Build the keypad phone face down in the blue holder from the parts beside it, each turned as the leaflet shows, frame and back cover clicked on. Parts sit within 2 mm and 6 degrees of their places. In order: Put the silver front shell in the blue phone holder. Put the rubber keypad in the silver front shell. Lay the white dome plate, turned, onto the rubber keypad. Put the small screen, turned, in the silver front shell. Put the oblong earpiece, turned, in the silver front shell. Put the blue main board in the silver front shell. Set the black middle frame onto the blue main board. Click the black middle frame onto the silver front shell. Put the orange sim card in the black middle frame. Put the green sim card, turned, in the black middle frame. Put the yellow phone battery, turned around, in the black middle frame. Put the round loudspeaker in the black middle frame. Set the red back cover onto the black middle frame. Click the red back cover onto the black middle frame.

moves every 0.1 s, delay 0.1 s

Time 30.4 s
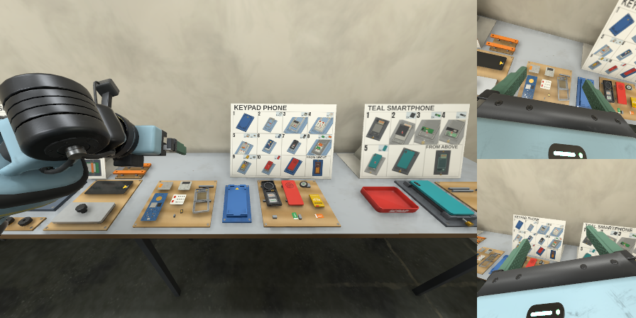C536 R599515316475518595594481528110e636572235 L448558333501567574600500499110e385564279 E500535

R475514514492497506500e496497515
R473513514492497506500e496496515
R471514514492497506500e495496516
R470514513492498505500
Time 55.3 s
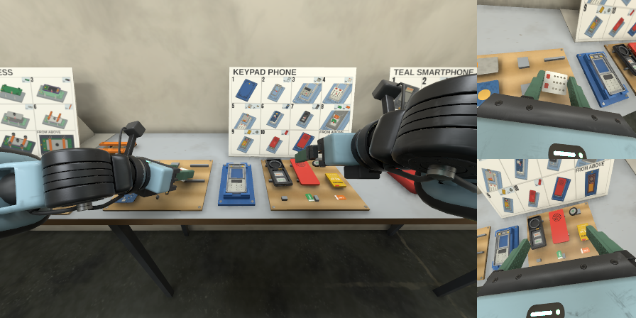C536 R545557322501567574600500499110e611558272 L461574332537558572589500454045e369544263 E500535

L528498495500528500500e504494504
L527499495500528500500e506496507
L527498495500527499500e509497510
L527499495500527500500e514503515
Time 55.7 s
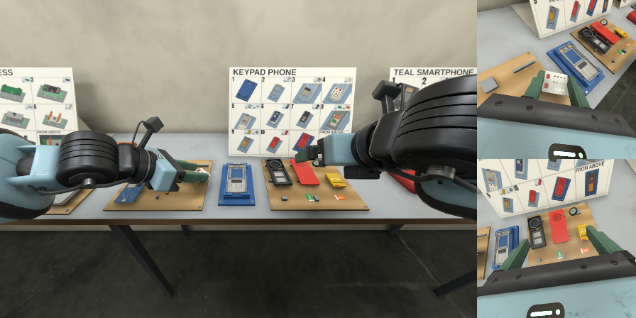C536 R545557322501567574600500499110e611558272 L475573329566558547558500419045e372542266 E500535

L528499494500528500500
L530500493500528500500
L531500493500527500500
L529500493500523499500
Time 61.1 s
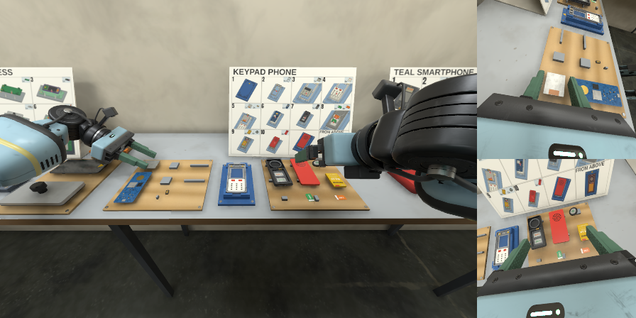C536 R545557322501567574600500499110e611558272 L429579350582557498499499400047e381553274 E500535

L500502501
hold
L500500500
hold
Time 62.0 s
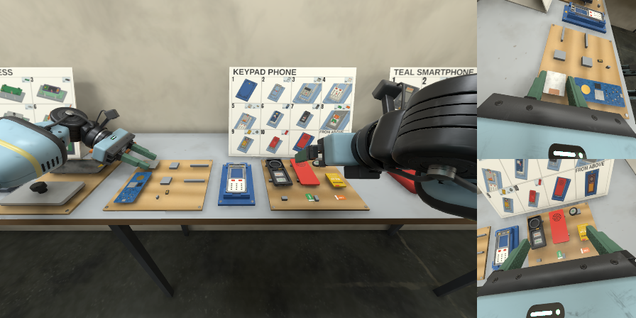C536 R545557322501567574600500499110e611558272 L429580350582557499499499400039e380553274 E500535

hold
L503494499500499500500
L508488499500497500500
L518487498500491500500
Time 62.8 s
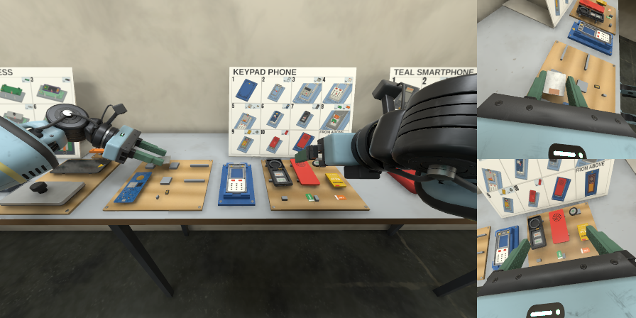C536 R545557322501567574600500499110e611558272 L444574348578558522528499404039e371552265 E500535

L534497495500475500500e491484490
L529497496500477499500e496478495
L524498496500481499500e499478498
L522499496500482500500e504478503
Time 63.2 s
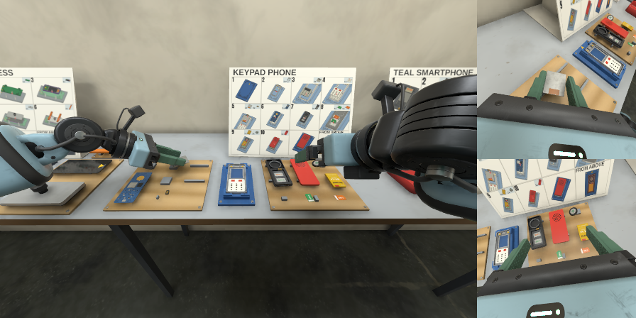C535 R545557322501567574600500499110e611558272 L457574346566558547558499419039e369544263 E500535

L522499496500483500500e508479507
L522498496500483500500e511483510
L522500496500482500500
L524499497500479500500
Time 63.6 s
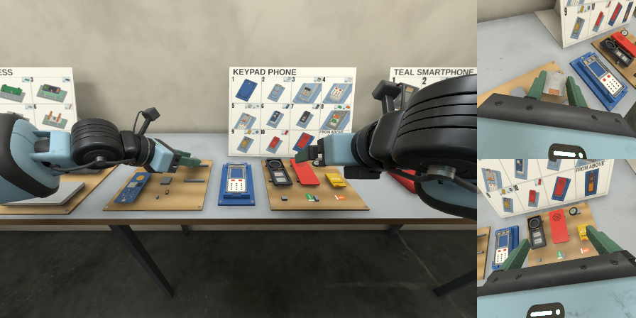C536 R545557322501567574600500499110e611558272 L466573344552559562577500436039e374537267 E500535

L527500497500477500500
L531499496500475499500e538497531
L532499495500475499500e547492532
L533499495500476500500
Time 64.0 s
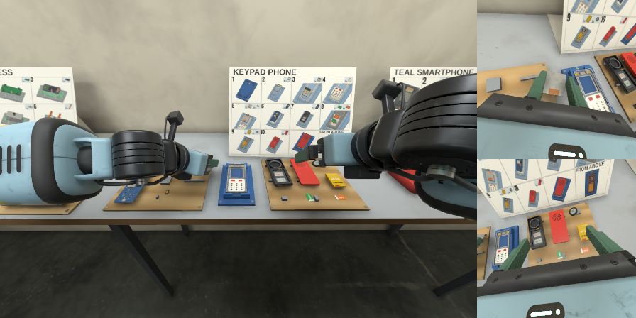C536 R545557322501567574600500499110e611558272 L479573342527559576594500466039e390536279 E500535

L534500495500477500500
L532501495500480500500
L527503495500485500500
L519505496500491500500
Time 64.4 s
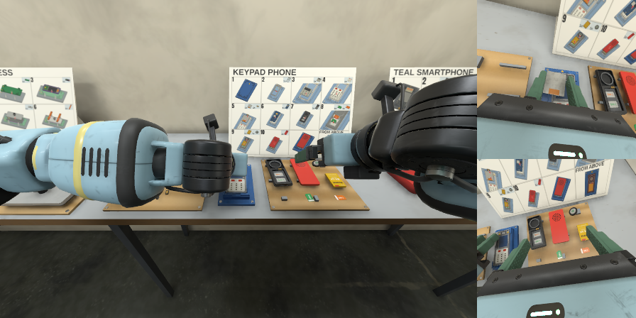C536 R545557322501567574600500499110e611558272 L492573340504559581600500495039e413535289 E500535

L511505498500495500500
L504504499
hold
hold
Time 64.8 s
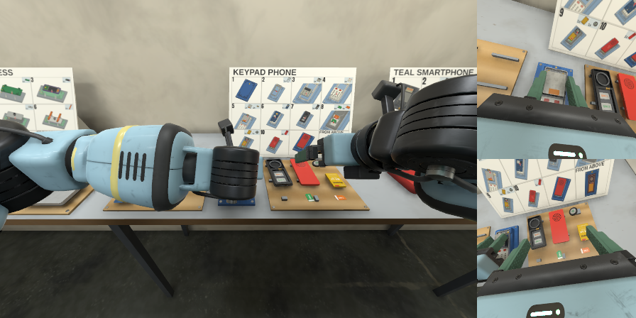C536 R545557322501567574600500499110e611558272 L495575339501558581600500499039e418536290 E500535

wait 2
L500502501
L500504501501500500500
L500504501e501499500
L500503500
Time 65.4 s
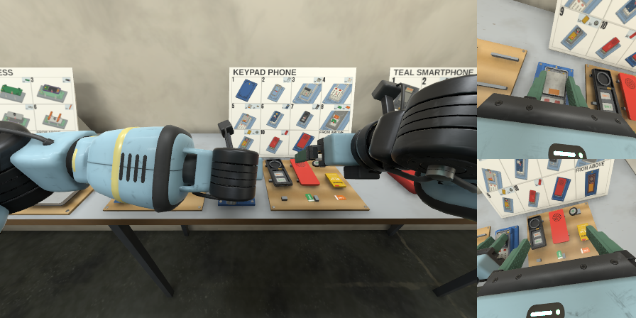C536 R545557322501567574600500499110e611558272 L495576339501558581600500499039e418536290 E500535

hold
hold
hold
L500500500500500500508
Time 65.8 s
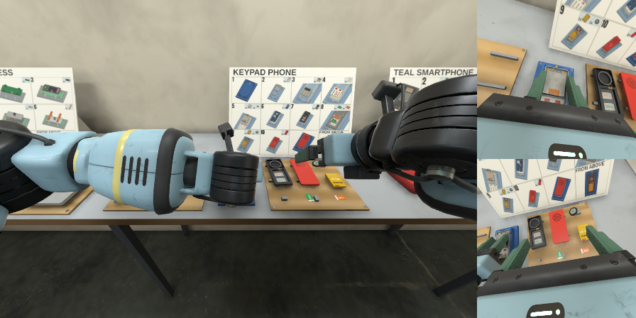C536 R545557322501567574600500499110e611558272 L495576339501558582600500499039e418536290 E500535

hold
hold
hold
L500498500
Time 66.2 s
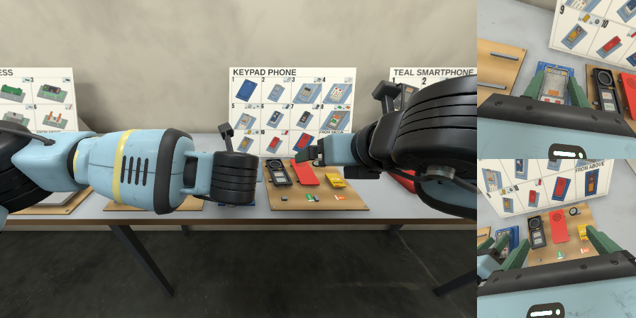C536 R545557322501567574600500499110e611558272 L495576339501558582600500499047e418536290 E500535

L500494500
L500493500
hold
hold
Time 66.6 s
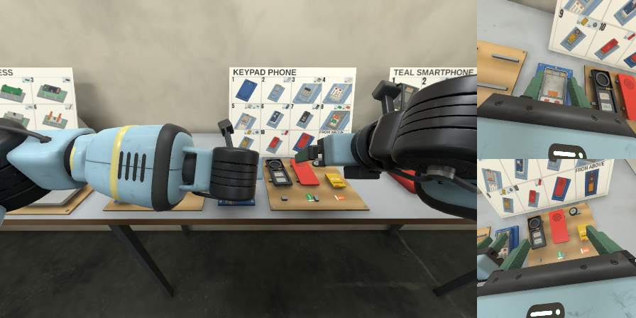C536 R545557322501567574600500499110e611558272 L495574339501558582600500499047e418535290 E500535

hold
L496495499
L489490496500499500500
L475490491500497500500
L461495487500495500477e469496491
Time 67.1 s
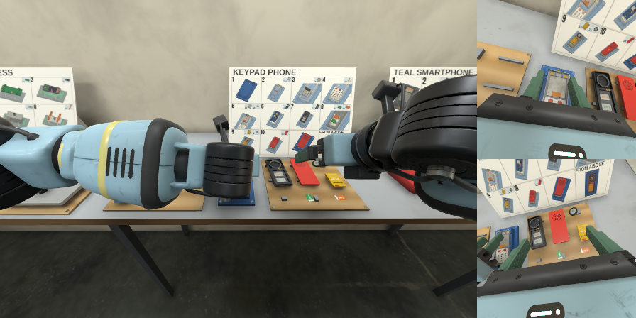C536 R545557322501567574600500499110e611558272 L490572337499558582600500501047e413533289 E500535

L450500484500494500500e461498487
L443503482500492500500e456499483
L441505481499491500500e455502480
L444506481499492500500e458505478
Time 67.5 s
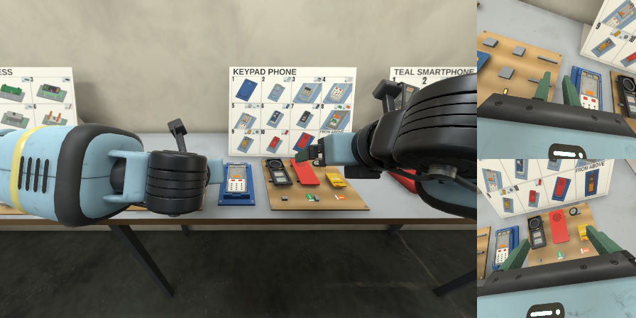C536 R545557322501567574600500499110e611558272 L467572330491558581599500511024e395533282 E500535

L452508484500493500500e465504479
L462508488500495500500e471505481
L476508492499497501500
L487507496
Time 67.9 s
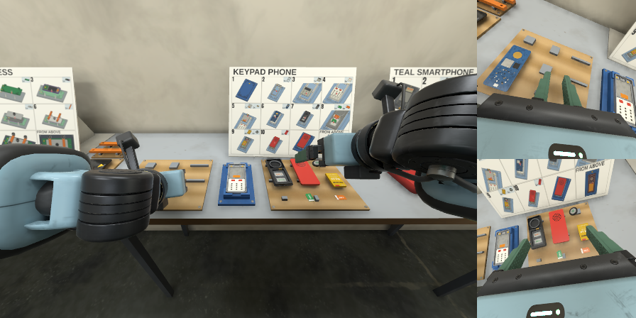C536 R545557322501567574600500499110e611558272 L450575325485558580598500519024e382535274 E500535

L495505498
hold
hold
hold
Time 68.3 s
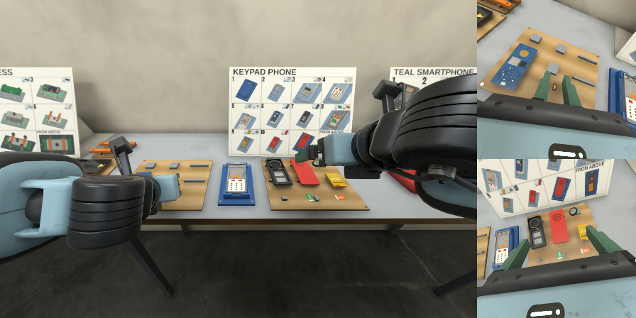C536 R545557322501567574600500499110e611558272 L449576324484558580598501519024e381536273 E500535

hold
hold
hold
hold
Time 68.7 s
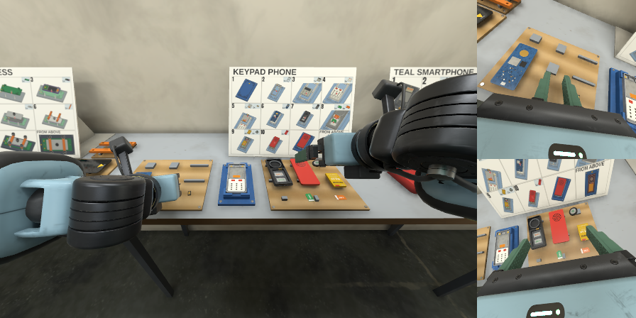C536 R545557322501567574600500499110e611558272 L449576324484558580598501519024e381536273 E500535

hold
L501494500
L505489500
L519490499501498500500
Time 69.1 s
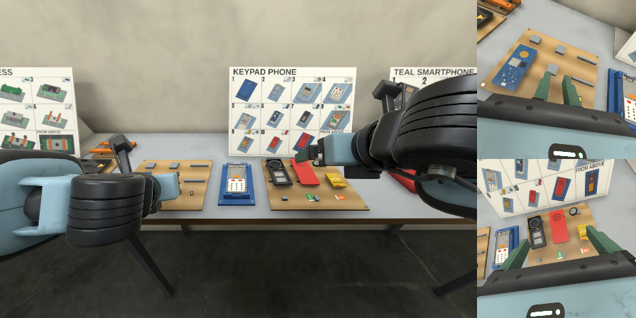C536 R545557322501567574600500499110e611558272 L450574324484558580598501519024e382535274 E500535

L532496498500497500500
L535502498500497500500e538494523
L529506498500497500500e536492518
L519508498e525493511
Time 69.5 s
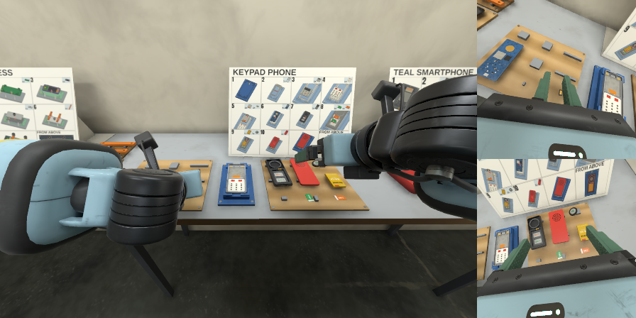C535 R545557322501567574600500499110e611558272 L463574323481558579597500523024e397532283 E500535

Re501500499 L509509499500499500500e513495505
Le505496501
hold
L500502500
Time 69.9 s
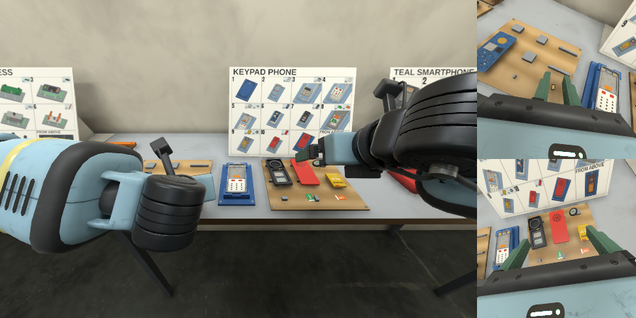C535 R545556322501567574600500499110e611558272 L465575322480558579597501524024e400530284 E500535

hold
L500501500500500500496
L500505500500501500500
L500510500500502500500
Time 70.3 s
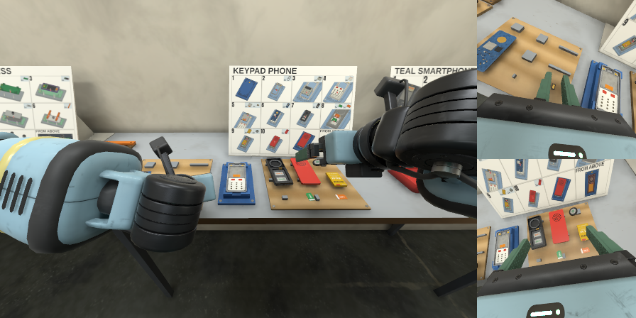C536 R545556322501567574600500499110e611557272 L465575323480558579597500524020e400530284 E500535

L500512500500502500500
L500511500
L500508500500501500500
L500504500
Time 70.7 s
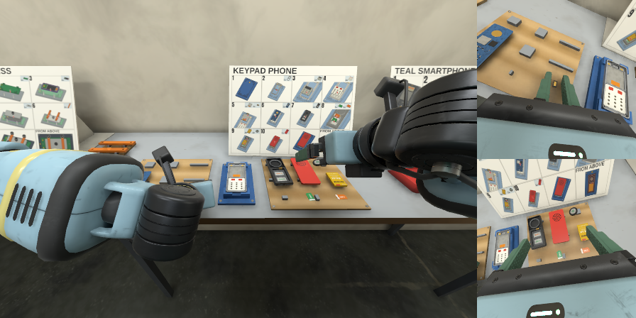C536 R545556322501567574600500499110e611557272 L465580323482558580598500522020e400533284 E500535

hold
hold
L500501500500500500487
hold
hold
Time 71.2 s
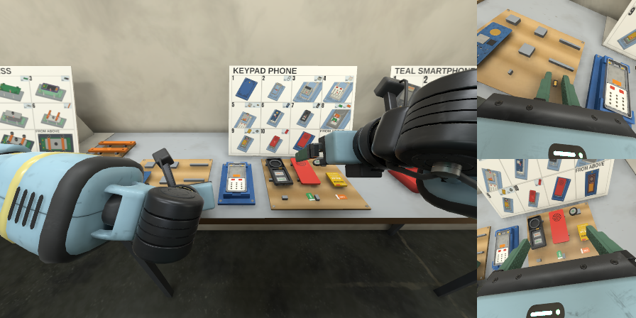C536 R545556322501567574600500499110e611557272 L465581323482557580598500522009e400534284 E500535

hold
hold
hold
L501495500499501500496
L501490500
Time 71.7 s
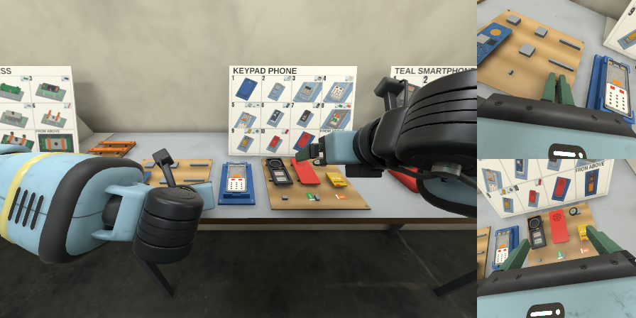C536 R545556322501567574600500499110e611557272 L465581323482557580598500521007e400534284 E500535

L503486502500502499500e498491497
L506487505500506499509e496489495
L512489509500514500500
L516492513501521500500
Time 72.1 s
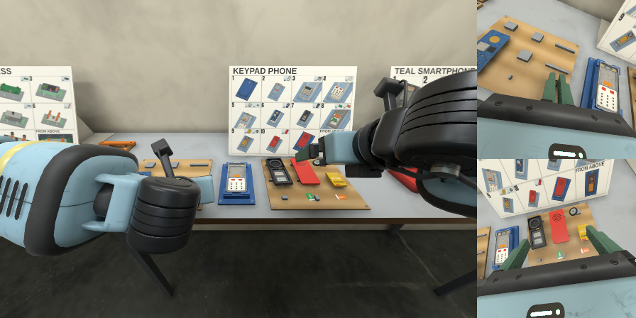C536 R545557322501567574600500499110e611558272 L468576324488558581599500514007e397530282 E500535

L518495514500527500500
L519496514500530500500e472504485
L518496512501532499500e473503483
L518497511501532499500
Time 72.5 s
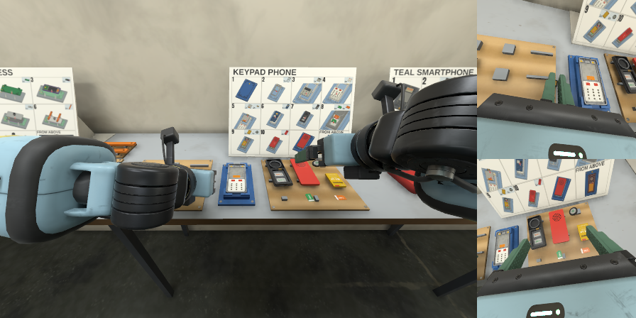C536 R545557322501567574600500499110e611558272 L475574330520558579597500475007e387532277 E500535

L517498511500532500500
L516498511500531500500
Re500501500 L514498509500527499500e495493494
L512498508500523499500
